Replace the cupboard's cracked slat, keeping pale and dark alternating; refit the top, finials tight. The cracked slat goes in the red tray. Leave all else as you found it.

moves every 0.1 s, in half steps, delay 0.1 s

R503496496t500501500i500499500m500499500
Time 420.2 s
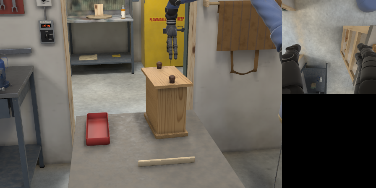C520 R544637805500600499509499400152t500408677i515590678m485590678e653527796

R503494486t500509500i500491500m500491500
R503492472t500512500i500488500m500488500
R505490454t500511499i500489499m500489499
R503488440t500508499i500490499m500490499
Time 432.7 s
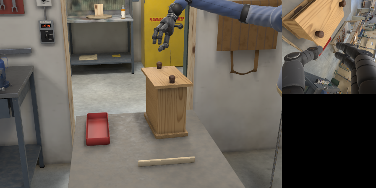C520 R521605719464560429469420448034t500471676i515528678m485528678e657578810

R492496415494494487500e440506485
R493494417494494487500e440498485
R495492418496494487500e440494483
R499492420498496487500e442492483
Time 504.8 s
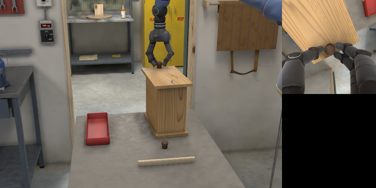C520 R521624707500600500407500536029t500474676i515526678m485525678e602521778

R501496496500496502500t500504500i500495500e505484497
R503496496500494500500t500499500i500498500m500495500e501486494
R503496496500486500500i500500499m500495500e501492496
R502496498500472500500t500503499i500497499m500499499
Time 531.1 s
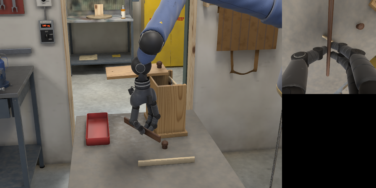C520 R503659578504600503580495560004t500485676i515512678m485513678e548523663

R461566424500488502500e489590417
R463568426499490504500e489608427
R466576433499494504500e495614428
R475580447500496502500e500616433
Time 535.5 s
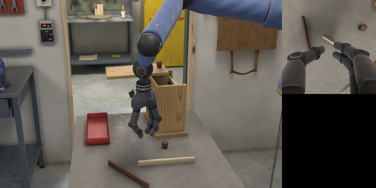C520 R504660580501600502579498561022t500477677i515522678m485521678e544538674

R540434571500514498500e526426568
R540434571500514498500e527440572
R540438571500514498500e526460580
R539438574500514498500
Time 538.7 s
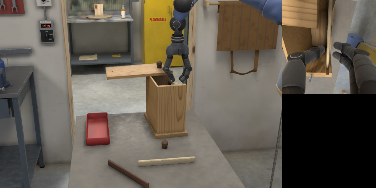C520 R542635674500600500598500519022t500477677i515522678m485521678e590515766

R502508498
R500520498
R501528496
R501530496
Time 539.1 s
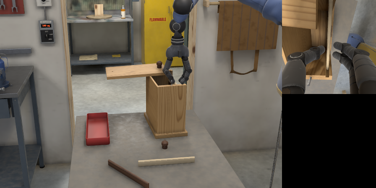C520 R541638674500600500598500519022t500477677i515522678m485521678e589517766

R502526498500500502500
R502518498
R504508499
R503502496
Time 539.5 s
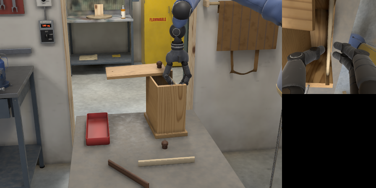C520 R541644674500600500598500519022t500477677i515522678m485521678e588521766

R503498496
hold
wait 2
Rt500505500i500494500m500495500
hold
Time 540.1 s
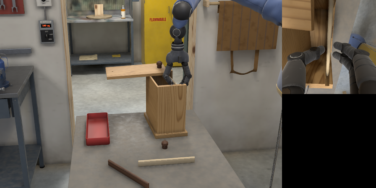C520 R541644674500600500598500519021t500477677i515521678m485521678e587521766

Rt500505500i500494500m500495500
Rt500505500i500494500m500495500
Rt500505500i500494500m500495500
Rt500505500i500494499m500495500
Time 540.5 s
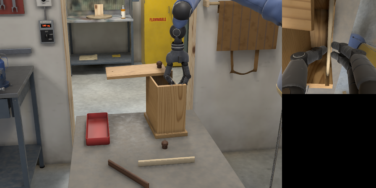C520 R541644674500600500598500519008t500484677i515514679m485515678e587521766

Rt500501500i500497499m500499500
Rt500507497i500494497m500496498
Rt500512494i500490495m500492496
Rt500515492i500488494m500489495
R503488496t500514493i500488495
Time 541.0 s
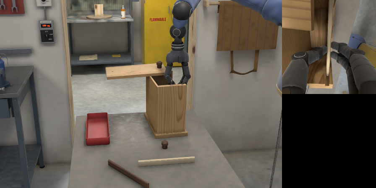C520 R541644674500600500598500519006t500485677i515513679m485514678e587521766

R503474496t500514494
R502456498e514476501
R500442498e518468501
R501432496e522468504
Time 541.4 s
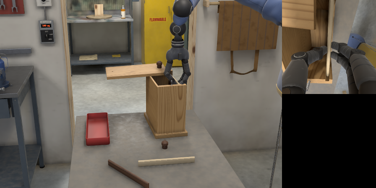C520 R541639674500600500598500519004t500486676i515512678m485513678e589518766

R501428496e522468502
R495424485e514466492
R482418464500502498500e503440464
R464430444500504498500e486428434
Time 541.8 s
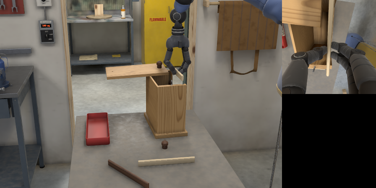C520 R541624673499600500598501519004t500486676i515512678m485513678e593510765

R446454429500504498500e465452426
R433482424500506500500e447484425
R428506429500506500500
R427522435500506500500
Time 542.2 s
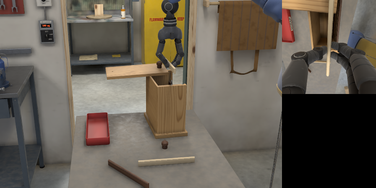C520 R530614659501600500599499516004t500486676i515512678m485513678e586498749

R430534440500508500500
R431546442500508500500
R431554444500506502500e442538432
R435560447500506502500
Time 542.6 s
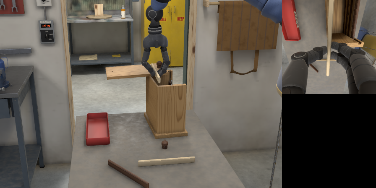C520 R514622645503600500599497510004t500486676i515512678m485513678e572503733

R438564452500508502500
R441572456502508502500e444574449
R445576459502508502500e448576450
R448580462500508500500e455568445
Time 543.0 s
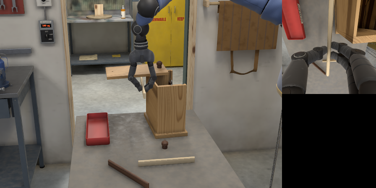C520 R499636634503600500600497505004t500486676i515512678m485513678e560514718

R450582462500506500500
R454584463502506502500
R456586465500506502500
R457586468500506502500
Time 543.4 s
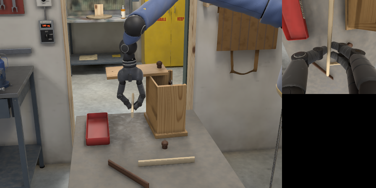C520 R487654625505600500600495500004t500486676i515512678m485513678e550528705

R457590470502506502500
R459590470502506502500
R461592470e479576439
R468588476e484574446
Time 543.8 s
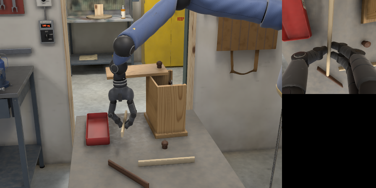C520 R479671619505600500600495496004t500486676i515512678m485513678e544544692

R477580481e488566453
R488566490
R494542497
R502524502
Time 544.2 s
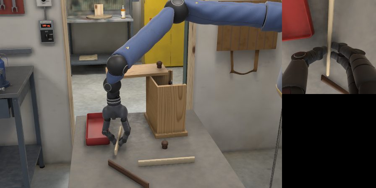C520 R472691613505600500600495495004t500486676i515512678m485513678e542557681

hold
hold
hold
hold
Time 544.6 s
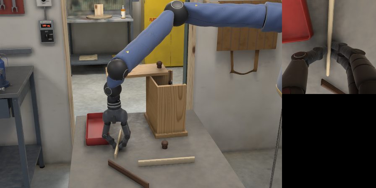C520 R472694613504600500600496495004t500486676i515512678m485513678e541559682

R502508498
R502514498
R502512498
hold
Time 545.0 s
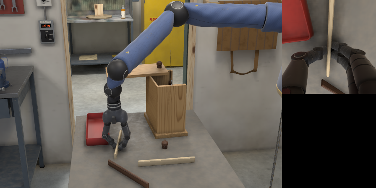C520 R471695613504600500600496495004t500486676i515513678m485513678e541559681

hold
R500498498500500500500
hold
hold
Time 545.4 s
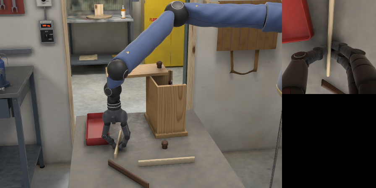C520 R471695613504600500600496495004t500486676i515513678m485514678e541560681

hold
R502496498
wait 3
Rt500512495
Rt500506498i500494498m500495498
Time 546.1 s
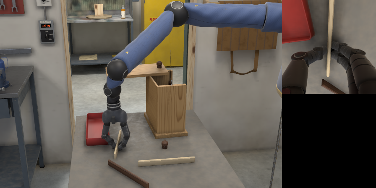C520 R471695613504600500600496495004t500486676i515513678m485514678e541559681

Rt500499500i500501500m500501500
Rt500499500i500502500m500502500
Rt500497500i500503500m500503500
Rt500497500i500503500m500503500
Rt500493500i500507500m500505500
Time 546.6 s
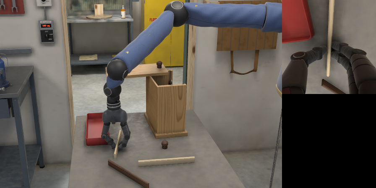C520 R471695613504600500600496495009t500484676i515515679m485516678e541559681

hold
Rt500495500i500504499m500503500
Rt500496500
Rt500497501
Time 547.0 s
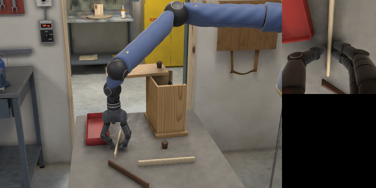C520 R471695613504600500600496495021t500478676i515522678m485521678e541559681

R504496499
R506494499
R504484499t500500501
R502468498t500502500
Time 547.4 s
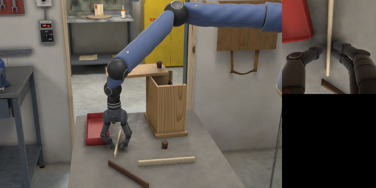C520 R471695613504600500600496495024t500475677i515522678m485521678e541559682

R511446506
R523428521
R529416532
R535412539500498498500
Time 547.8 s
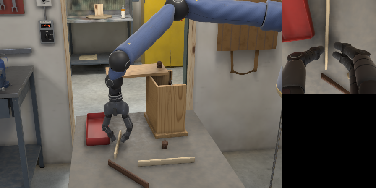C520 R473686615504600500600496495023t500476677i515522678m485521678e543551688

R539408540500496498500
R539410540500494498500e524436555
R541412540500492500500e527436554
R543412541500492500500e530438555
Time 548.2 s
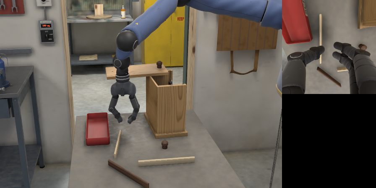C520 R480667624503600500600497497022t500476677i515522678m485521678e548536702

R545414541500494498500e532444555
R547414543500492498500e534446555
R549418544500492500500e538448556
R554420547500492500500e544448559
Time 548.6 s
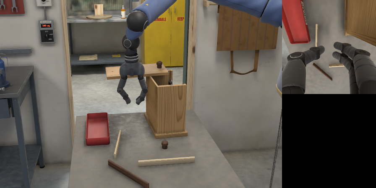C520 R491646635502600500600498504022t500476677i515522678m485521678e556522716

R560426548500492498500
R564432549500492498500
R572444552500492498500
R578458553500492500500
